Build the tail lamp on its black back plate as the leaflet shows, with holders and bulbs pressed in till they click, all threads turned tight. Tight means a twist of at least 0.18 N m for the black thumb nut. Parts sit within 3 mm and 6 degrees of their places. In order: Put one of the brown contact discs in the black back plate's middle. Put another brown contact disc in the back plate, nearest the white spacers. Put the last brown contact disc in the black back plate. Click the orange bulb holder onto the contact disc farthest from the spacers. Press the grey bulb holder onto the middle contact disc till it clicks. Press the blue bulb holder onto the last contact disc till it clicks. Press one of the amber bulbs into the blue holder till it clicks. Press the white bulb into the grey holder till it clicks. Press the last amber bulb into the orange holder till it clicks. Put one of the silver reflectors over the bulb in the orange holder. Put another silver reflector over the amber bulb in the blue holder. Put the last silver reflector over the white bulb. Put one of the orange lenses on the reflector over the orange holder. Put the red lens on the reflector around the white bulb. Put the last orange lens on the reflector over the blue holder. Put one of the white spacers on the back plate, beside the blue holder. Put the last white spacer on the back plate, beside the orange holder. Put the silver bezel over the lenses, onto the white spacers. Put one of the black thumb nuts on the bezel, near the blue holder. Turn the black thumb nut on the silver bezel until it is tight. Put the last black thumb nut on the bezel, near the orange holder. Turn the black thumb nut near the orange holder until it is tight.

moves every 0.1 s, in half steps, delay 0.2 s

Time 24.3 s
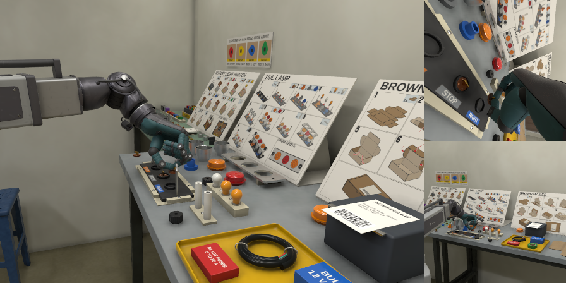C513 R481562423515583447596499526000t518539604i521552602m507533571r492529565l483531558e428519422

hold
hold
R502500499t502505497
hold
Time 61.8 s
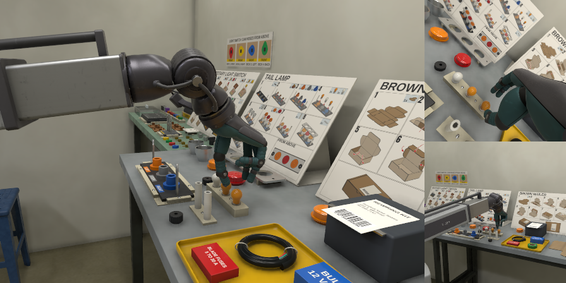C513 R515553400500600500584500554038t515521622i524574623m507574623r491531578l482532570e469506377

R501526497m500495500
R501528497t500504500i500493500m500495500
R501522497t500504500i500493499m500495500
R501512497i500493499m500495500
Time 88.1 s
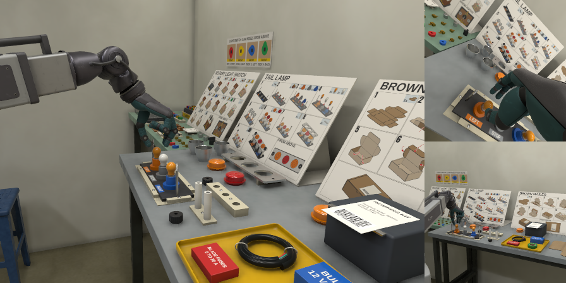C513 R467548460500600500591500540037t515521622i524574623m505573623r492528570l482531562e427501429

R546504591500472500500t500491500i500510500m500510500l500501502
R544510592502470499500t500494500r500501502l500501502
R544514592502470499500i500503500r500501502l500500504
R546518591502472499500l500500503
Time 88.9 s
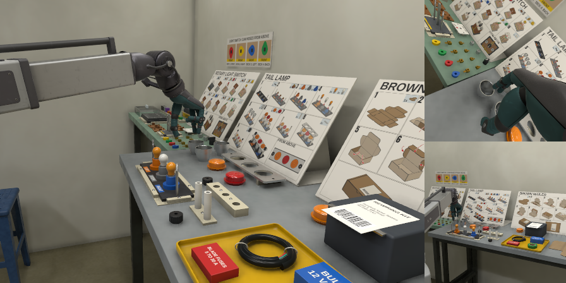C513 R486552499500600499567501574066t515507622i524588623m506588623r492531578l482532570e454504460

R511510512
hold
R501500497
hold
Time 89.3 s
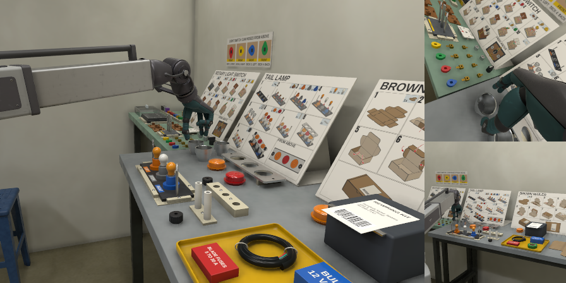C513 R490555505500600500562501579066t515507622i524588623m506588623r492531578l482532570e458506463

R502500499t500501500i500501500m500498500
R503508501t500504500i500498500m500495500
R503516501t500504500m500495500
R501522502t500504500i500496500m500495500
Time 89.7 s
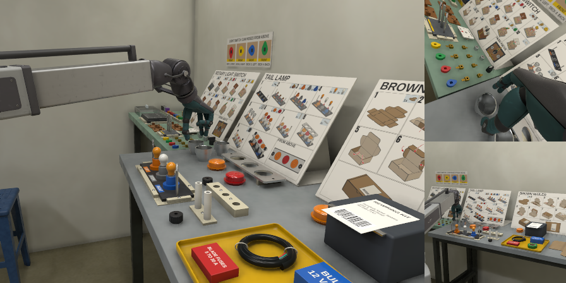C513 R490556506500600500562500579063t515508622i524588623m506586623r492531578l482532570e458507463

R501526502i500496500m500495500
R503520501t500502500i500496500m500495500
R502510499t500502500i500496500m500495500
Rt500503500i500496500m500495500
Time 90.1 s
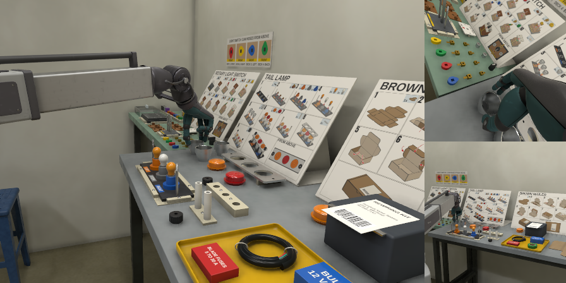C513 R490561506500600500562500579054t515512622i523583623m506580623r492531578l482532570e458511464

Rt500503500i500496500m500495500
Rt500499500i500496500m500501500
Ri500496500m500501500
Ri500495500
Rt500502500i500499500m500498500
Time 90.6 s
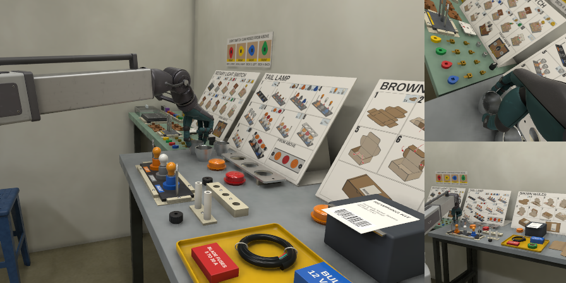C513 R490561506500600500562500579050t515512622i524577623m506578623r492531578l482532570e458511464

Rt500508499i500498500m500496499r500499498l501500499
Rt501513498i500496499m500494498r500499496l501499496
Rt501513498i499494499m500494498l502499496
Rt500513498i499492499m500492498r500499496l502499496
R502498499r500499496l502500496
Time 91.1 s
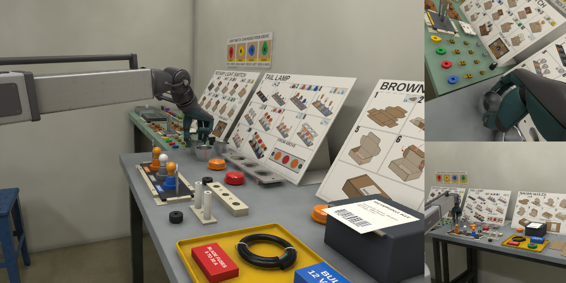C513 R490561506500600500562500579046t515515622i524577623m506576622r492531575l483531567e458512464

R500488496m500493499r500499496l501499496
R496474488500502500500t501513498r500499496l501499496
R485462467500506500500r500499496l500500497
R471456445500512500500r500499496
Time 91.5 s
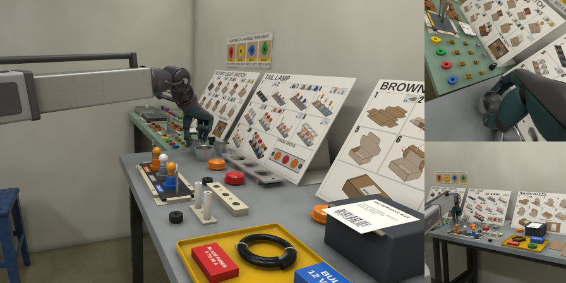C513 R489558505500600500562500578046t515515622i524576623m506576623r492529571l484530562e458509463

R461454423500516500500r500499496l500500498
R459452413500518500500r500499496l500500498
R458456407500518500500
R457460405498518501500
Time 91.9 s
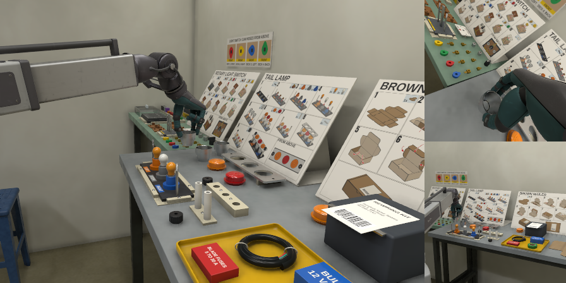C513 R482548490500600501570499571046t515515622i524576623m506576623r492528567l483530558e447501450

R457464405498520501500r500501498
R457472405498520501500
R458482409498518501500
R464496419498516501500r499500497
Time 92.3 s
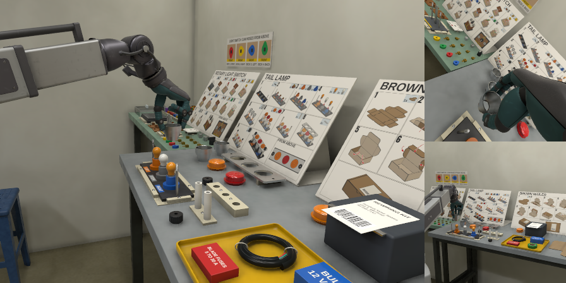C513 R472540470501600501580499560046t515515622i524576623m506576623r492528565l483530557e434495433

R479512448499510503500
R492524477499504503500
R499518494498502501500
hold
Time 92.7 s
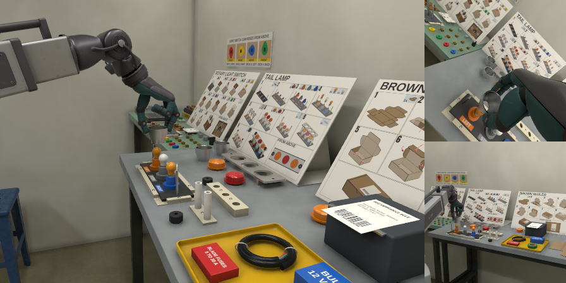C513 R467542458500600501585500553046t515515622i524576623m506576623r492528564l483530557e427497423

hold
R502500495
R502502492
R503504494
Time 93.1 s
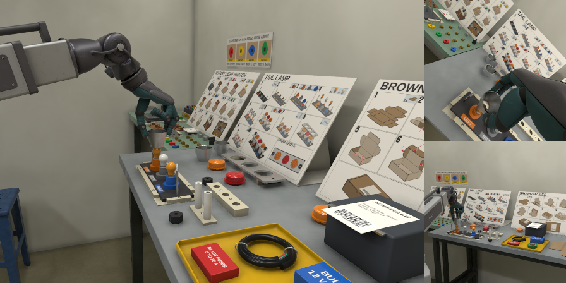C513 R466543458500600500585500553046t515515622i524576623m506576623r492528564l483530557e427498423

R503506496
R502514499
R502522499
R502526499
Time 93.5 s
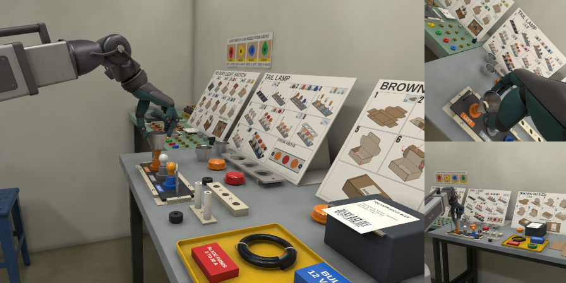C513 R467545457500600500585500553046t515515622i524576623m506576623r492528564l483530557e427499423

R502526499
R501524497
R503524496
R504522498
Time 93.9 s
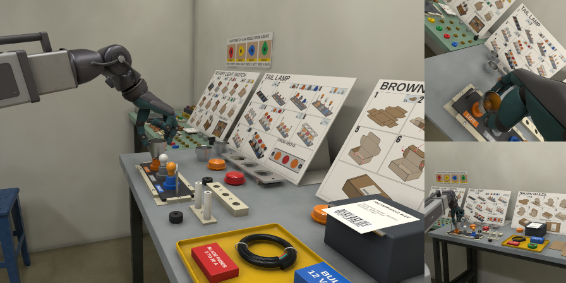C513 R466551457500600500585500553046t515515622i524576623m506576623r492528564l483530557e426504423

R502520499
R502516499
R502512499
R502508499
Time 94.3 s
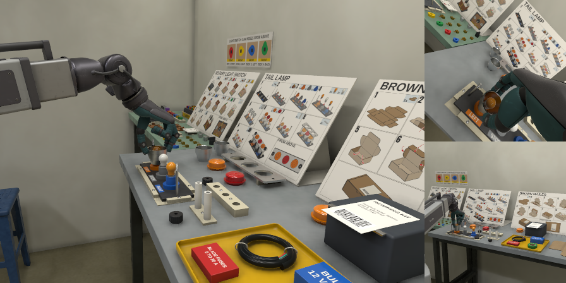C513 R467555457500600500585500553046t515515622i524576623m506576623r492528564l483530557e426508423

R501506497
hold
hold
R504502498t501510499i499495500m500495499r500500499
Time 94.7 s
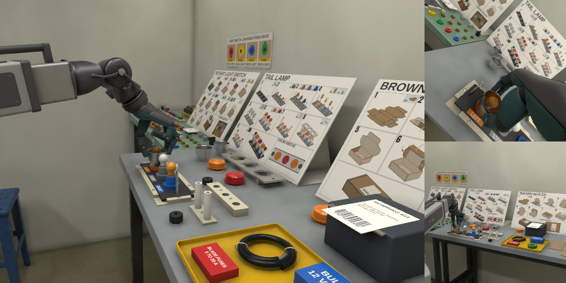C513 R467556457500600500585500553046t516515622i524576623m506576623r492528564l483530557e426509423

Rt500503500i500498500m500498500l501500500
R501500497t500499500i500501500m500501500r499500500l499500500
R501498497r499500500l500500501
Rt500499500i500501500m500501500r500500499l500500501
R502494499i500501500m500501500r501500500l501500500
R502482499t500497500i500503500m500503500
R504468500t500494500i500507500m500508500r500500503l501500504
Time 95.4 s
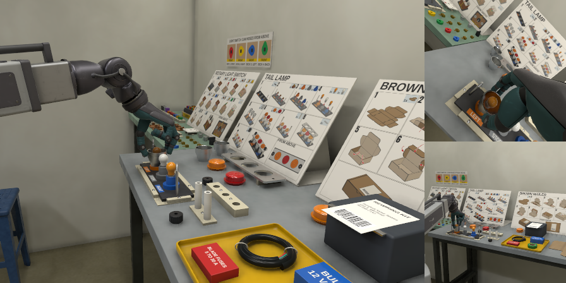C513 R467556457500600500585500553050t515513622i524578623m506578623r492528565l482530557e426508423

R517462511500504500500t500493500i500509500m500510500l500500505
R532464526500510500500t499497500m500507500r499502507l500501510
R552480547500518500500r499501506l500501506
R569498563503522501500l500501504
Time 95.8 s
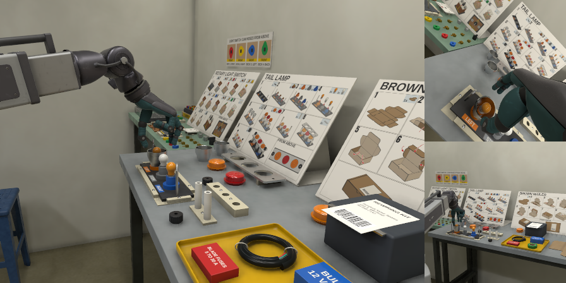C513 R470548460500600500587500550066t515506622i524587623m506587623r492529569l482530562e429502426

R577512568503524501500r500501503l500501502
R575520569500524500500r500501503l500501502
R572526568499524498500r500501503l500501502
R566528565501522497500r500501503l500501504
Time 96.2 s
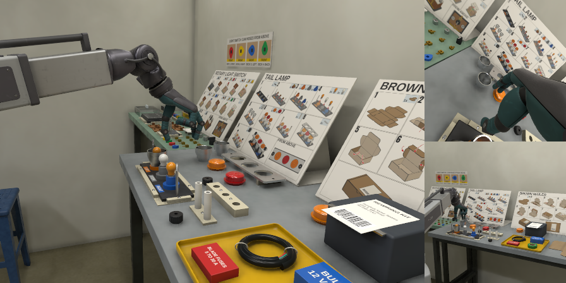C513 R485550475499600500594501534066t515507622i524588623m506588623r491530575l482531566e443502445

R549522549502516499500l500501504
R531514529502510499500
R515506512502506499500
hold
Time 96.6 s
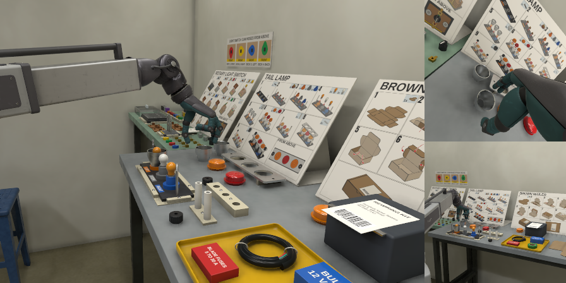C513 R496555486500600500598501522066t515507622i524588623m506588623r491531578l482532570e453506458

hold
hold
R502508499t500502500i500498500m500498500
R504518500t500505500i500495500m500495500
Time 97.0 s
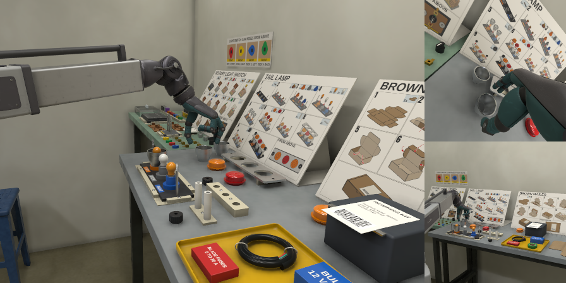C513 R497555487500600500598500521066t515507622i524588623m506588623r491531579l482533570e453506459

R504524500i500495500
R504524500t500504500i500495500m500495500
R502518499i500495500m500495500
R502510499t500502500i500495500m500495500
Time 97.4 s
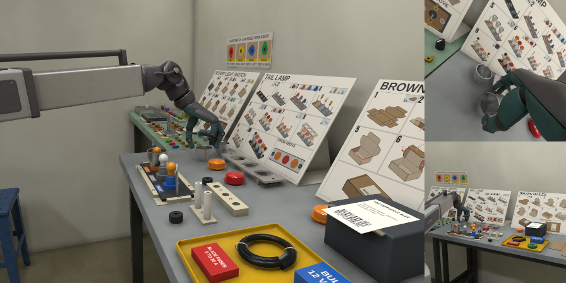C513 R497560487500600500598500521056t515512622i524582623m506583623r491531579l482533570e453510459

Rt500502500i500495500m500495500
Rt500503500i500495500m500495500
Rt500499500i500495500m500495500
Rt500502500i500499500m500499500r500500499
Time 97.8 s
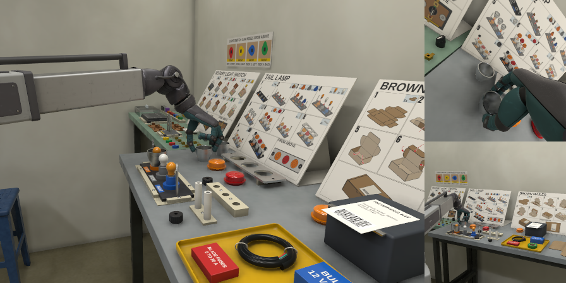C513 R497561487500600500598500521049t515513622i524577623m506577623r491531579l482533570e453512459

Rt501508499i500499500m500498499r500500498l501500499
Rt501514498i499497500m500497499r500499496l501499496
Rt501514497i499495499m500494498r500499496
Rt501513498i499491499m500492498r500499496l501499496
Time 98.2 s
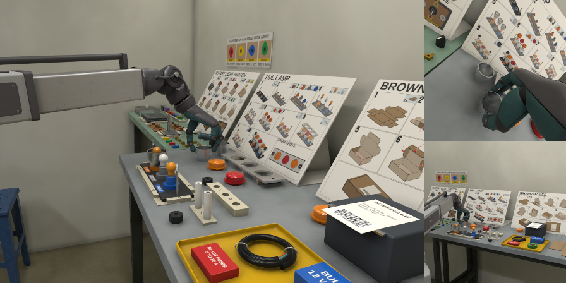C513 R497561487500600500598500521047t515514622i524577623m506576623r492531577l482532569e453512459

Rm500491498r500499496l502500496
Rr500499496
R501498497t501514498m500493499r500499496l501500496
R500488496500498500500i499493500r500499496l500499496
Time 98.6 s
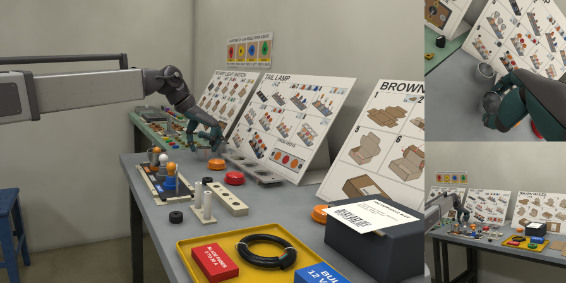C513 R497561487500600500598500521046t515514622i524576623m506575623r492530573l484532563e453512459

R499476489500496500500
R492466464500490500500i499493499m500493498r500499496l500500497
R484460436500482500500
R480456415500474500500t500514498r500500496l500500498
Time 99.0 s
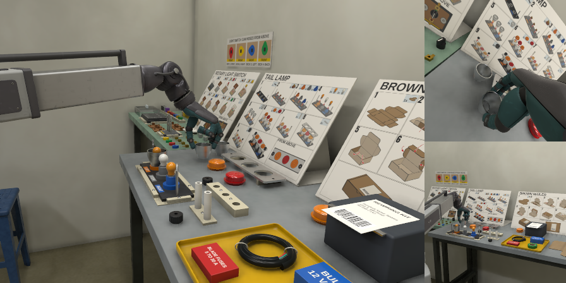C513 R496556484500600500597500525046t515514622i524576623m506575623r492529569l483531559e452508455

R475456407500470500500
R475460402500470500500
R474462400500468500500r500500497
R475466398498468501500
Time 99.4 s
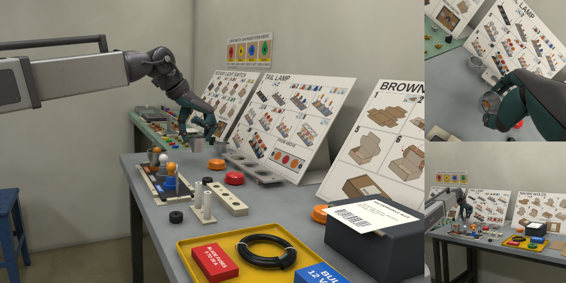C513 R491547464501600500589499545045t514515622i524576623m506575623r492529565l483531557e448500433

R474468396498468501500
R473472397498468501500
R473480399499468503500
R476492404499470503500
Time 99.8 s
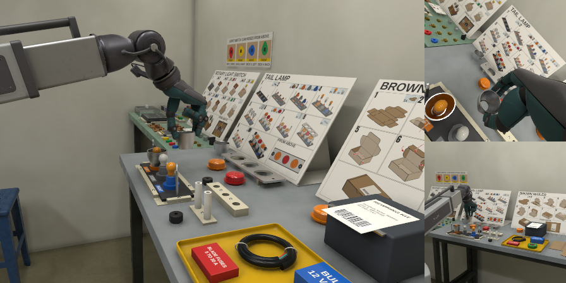C513 R485540442501600500576499565044t514515622i524576623m506573622r492528564l483531556e445495408

R480506415498474501500
R489520445498484501500t503513497i499491499m500497499
R498528474499492503500
R501520493
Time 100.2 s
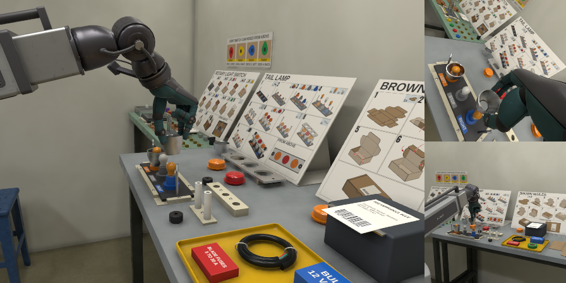C513 R480540425501600500562499578044t514515622i524576623m506573622r492528564l483531556e443496391

hold
hold
hold
R507500492506500506500
R510500488513500511500
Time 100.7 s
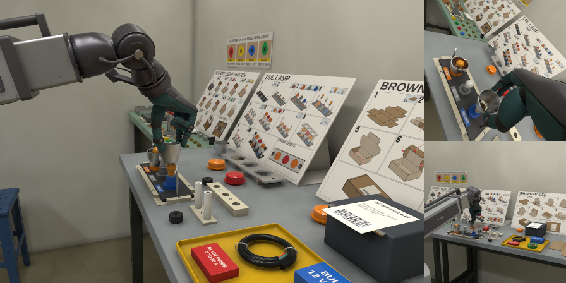C513 R480543424500600500561500579044t515516622i524577623m506573622r492528564l483531556e443498391

R509504491t500512498
R504508495504500503500
R501514497
R501520497
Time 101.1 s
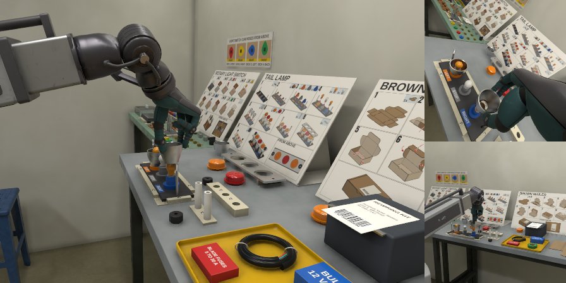C513 R481544423495600506561498579044t515516622i524577623m506573622r492528564l483531556e447499388

R502526499
R502526499
R501526497
R501524497
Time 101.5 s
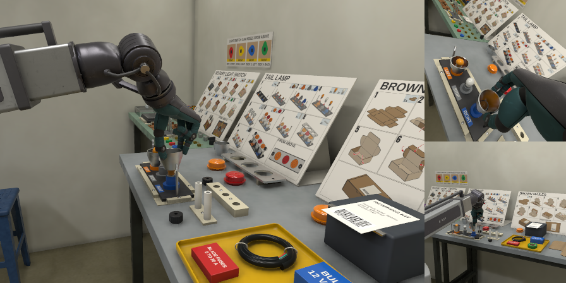C513 R481548423495600506561498579044t514516622i524577623m506573622r492528564l483531556e447504387

R502522499
R502520499
R502516499
R502512499
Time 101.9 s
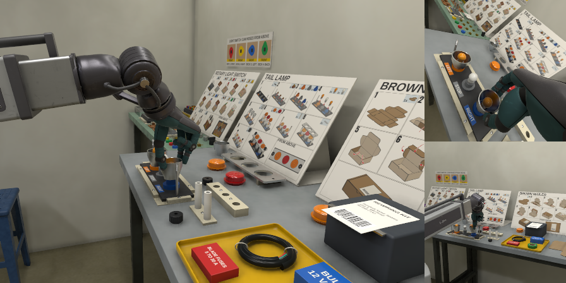C513 R481554423495600506561498579044t514516622i524577623m506573622r492528564l483531556e446508387

R501508497
R501506497
Rt502512498
hold
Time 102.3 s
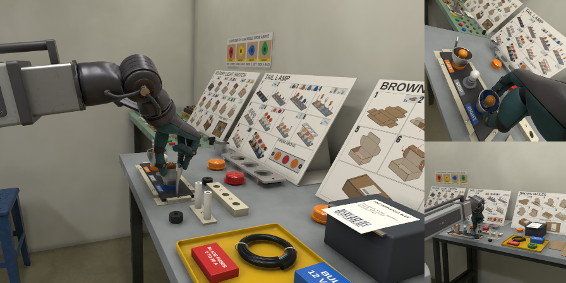C513 R481556423495600506561498579044t514516622i524577623m506573622r492528564l483531556e446509387

hold
Rt501506499i500495500m500498500r500500499
R502500499t499500500i500499500m500501500r500500499
Rt500499500i500501500r499500500
R502498499t500499500r499500500
Rt500499500i500501500m500501500r500500499
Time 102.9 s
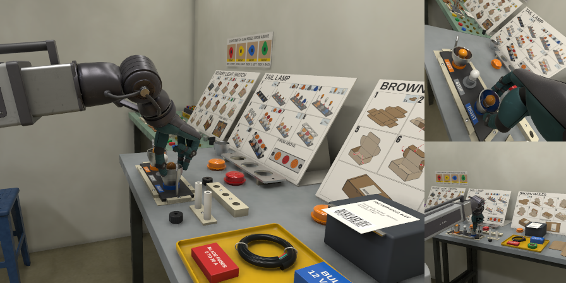C513 R481556423495600506561498579046t514515622i524578623m506575623r492528564l483531556e446509387

R501494497t500499500r500500499
R501482497t500495500i500505500m500505500r501500500l500500501
R503470501t501493500i500508500m500511500r500501506l500501505
R508458519500502500500t501494500i500508500m500511500l500500505
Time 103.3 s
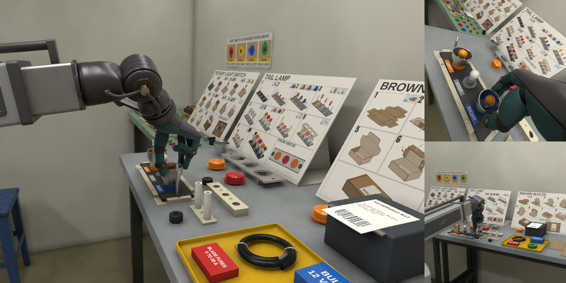C513 R481555423495600506561498579049t514513622i524579623m506576622r492528565l483531556e446508387

R513454538500506500500l500501509
R525464564499508498500r499502508l499501507
R533478584497510499500
R536490594499512498500
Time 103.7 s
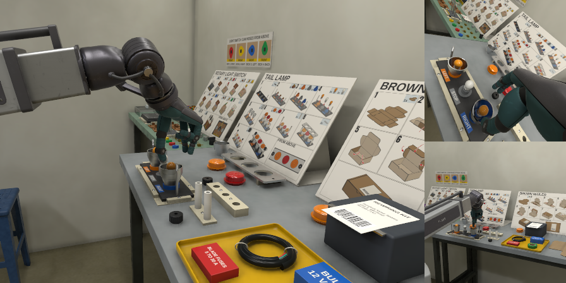C513 R483546429495600506564499577066t515507622i524588623m506587623r492529571l483531564e449500395

R536496594499512498500r500501502l500501504
R538502593499512498500
R539506595499512498500
R538508593499512498500
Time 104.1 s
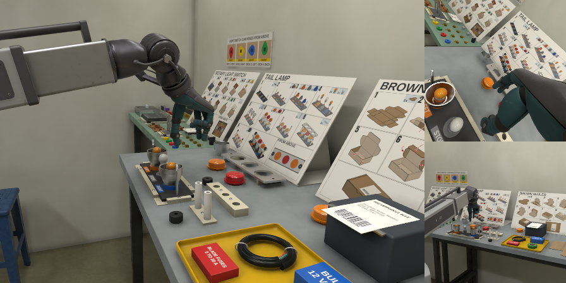C513 R491544450496600504570500571066t515507622i524588623m506588623r491531577l482532569e456498416

R538510593500512496500
R538514593500512496500
R536516594499512498500
R536518594499512498500
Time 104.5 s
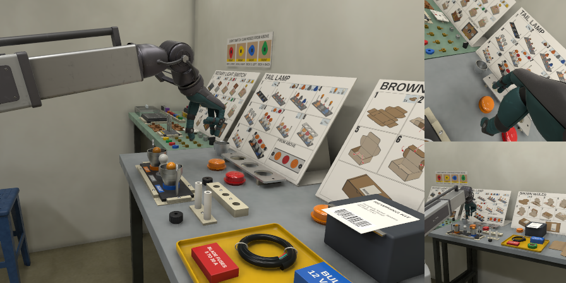C513 R499546471498600502576500565066t515507622i524588623m506588623r491531578l482533570e462500437

R535520592499512498500
R533522589499512498500
R530524582498510496500
R522522559499508498500
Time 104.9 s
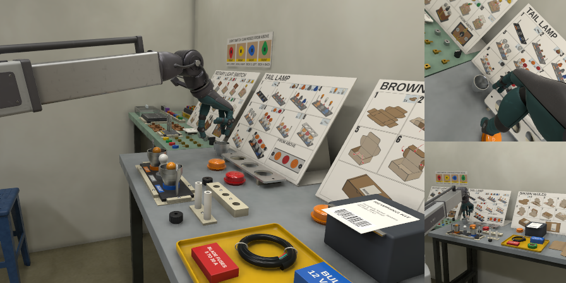C513 R506550492499600501582501558066t515507622i524588623m506588623r491531578l482533570e468503459

R514518535
R507510514501502497500
hold
hold
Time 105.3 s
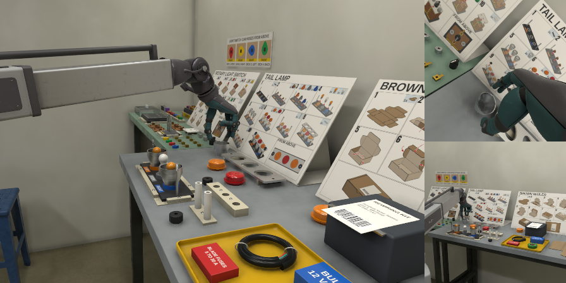C513 R511555504500600500584501553066t515507622i524588623m506588623r491531578l482533570e471506468

hold
R504508498t500502500i500499500m500498500
R504518500501500502500t500505500i500496500m500495500
R504522500
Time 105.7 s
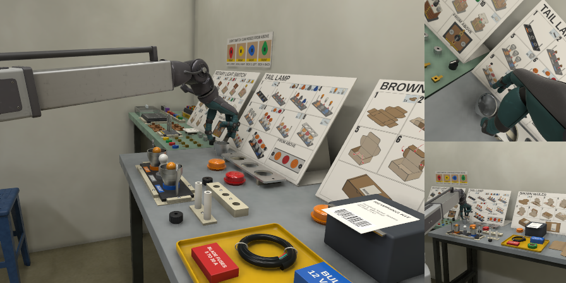C513 R510555504501600500585500553066t515507622i524588623m506587623r491531578l482533570e471507468

R504524498t500504500i500496500m500495500
R504518498i500496500m500495500
R502510499t500502500i500496500m500495500
Rt500502500i500496500m500495500
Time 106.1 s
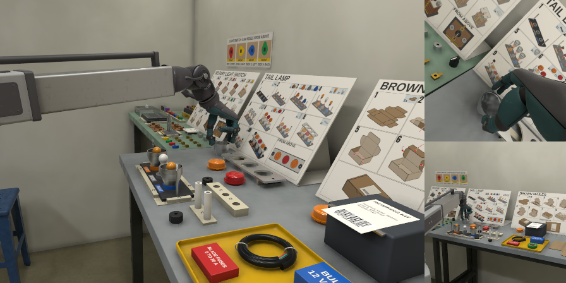C513 R511560504500600500585500553056t515512622i524583623m506582623r491531578l482533570e472511468

Rt500503500i500496500m500496500
Rt500502500i500495500m500501500
Rt500499500i500495500m500501500
Ri500494500
